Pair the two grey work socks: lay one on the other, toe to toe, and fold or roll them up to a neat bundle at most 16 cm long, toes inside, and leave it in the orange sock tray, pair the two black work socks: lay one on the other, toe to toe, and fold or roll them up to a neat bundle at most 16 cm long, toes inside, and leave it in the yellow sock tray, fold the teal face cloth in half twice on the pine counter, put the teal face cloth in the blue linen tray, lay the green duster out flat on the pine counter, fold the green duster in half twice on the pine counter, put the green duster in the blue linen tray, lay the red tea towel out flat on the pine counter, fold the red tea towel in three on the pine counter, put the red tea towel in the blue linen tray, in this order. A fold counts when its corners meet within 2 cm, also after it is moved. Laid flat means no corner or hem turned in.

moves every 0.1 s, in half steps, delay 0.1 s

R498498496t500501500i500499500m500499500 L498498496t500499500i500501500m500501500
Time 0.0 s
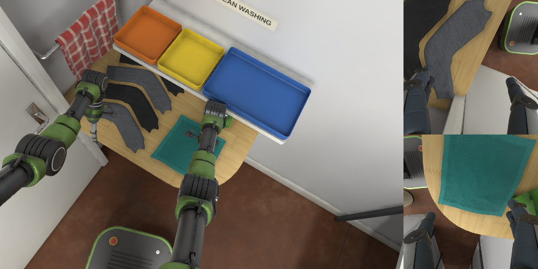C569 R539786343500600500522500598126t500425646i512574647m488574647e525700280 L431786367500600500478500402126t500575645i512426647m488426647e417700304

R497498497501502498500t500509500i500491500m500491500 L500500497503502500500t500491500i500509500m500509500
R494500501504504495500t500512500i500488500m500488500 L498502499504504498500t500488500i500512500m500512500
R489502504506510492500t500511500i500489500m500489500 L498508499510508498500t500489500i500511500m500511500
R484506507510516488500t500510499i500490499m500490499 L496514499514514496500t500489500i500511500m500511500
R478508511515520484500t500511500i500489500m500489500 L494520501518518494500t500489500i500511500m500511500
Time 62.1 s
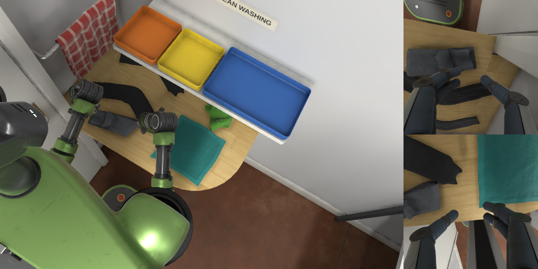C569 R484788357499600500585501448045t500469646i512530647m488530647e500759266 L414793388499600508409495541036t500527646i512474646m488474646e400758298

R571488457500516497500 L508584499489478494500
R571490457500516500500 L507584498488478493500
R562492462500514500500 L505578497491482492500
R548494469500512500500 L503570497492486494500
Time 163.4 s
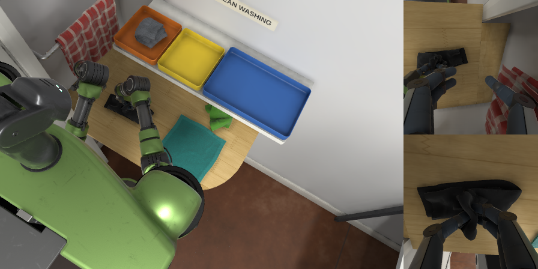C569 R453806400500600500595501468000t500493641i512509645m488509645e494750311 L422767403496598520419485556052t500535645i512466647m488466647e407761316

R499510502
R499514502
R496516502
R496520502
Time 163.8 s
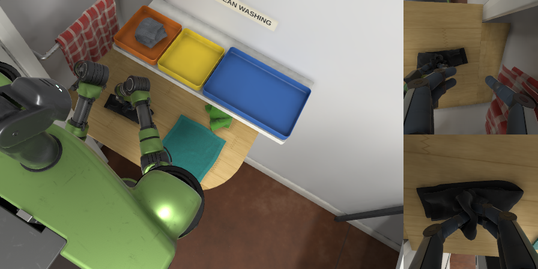C569 R453808400500600500595500469000t500493641i512509645m488509645e493750312 L422767403496598520419485556052t500535645i512466647m488466647e407761316

R496518502
R497516503
R499512502
R499508502t500519490i500483492m500482492
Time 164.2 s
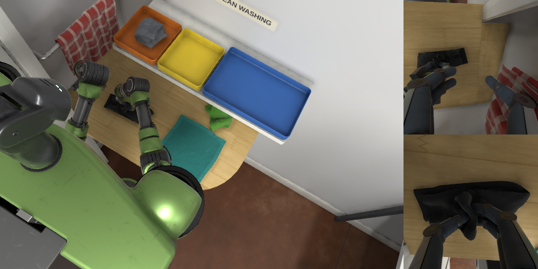C569 R452811401500600500595500469000t500493641i512509645m488509645e493749313 L422767403496598520419485556052t500535645i512466647m488466647e407761316

R497504500t500509496i500491496m500491496
R496500499t500494503i500504501m500504501
R496498499t500488504i500509502m500509502
R496496499t500485504i500512502m500512502
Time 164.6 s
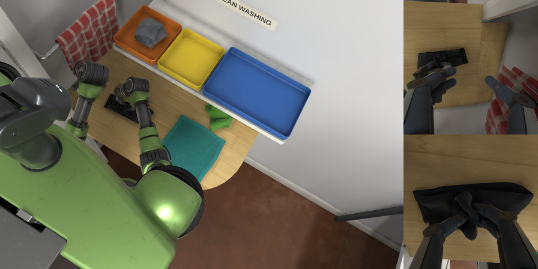C569 R451812402499600500595501469004t500490643i512511645m488511646e493749313 L422767403496598520419485556052t500535645i512466647m488466647e407761316

R496496499t500486502m500510501
R496496499t500492500i500507500m500507500
R496496499t500497500
R496496499t500497500i500504500m500504500
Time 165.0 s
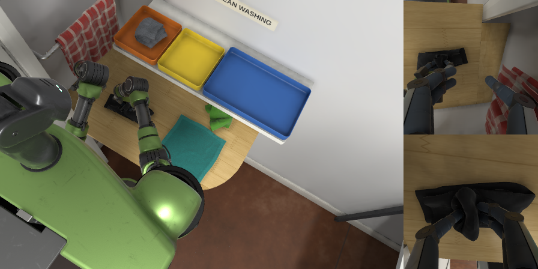C569 R451812402499600500595501469028t500476646i512521647m488521647e492748314 L422767403496598520419485556052t500535645i512466647m488466647e407761316

R496496499t500498500
R496496499t500496500i500505500m500505500
R496496499
R496496499t500495500i500505500m500505500
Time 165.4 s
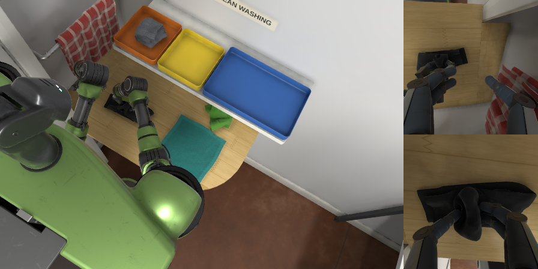C569 R450811402500600500595501469035t500473646i512525647m488525647e492748314 L422767403496598520419485556052t500535645i512466647m488466647e407761316

R496496499
R496496499
hold
R498498499
